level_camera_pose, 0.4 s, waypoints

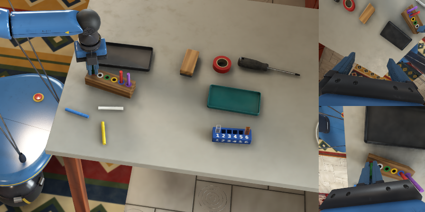R -165 1369 1063, 0 100 0, 98 0 17, 9. L 51 1153 1267, 2 100 -1, -96 2 -28, 94. Camera 1424, 3 83 56, 100 -4 0
R459842516500600500598500517009 L513788567502600499404502472094

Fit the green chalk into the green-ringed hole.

R459834516500600500598500519006
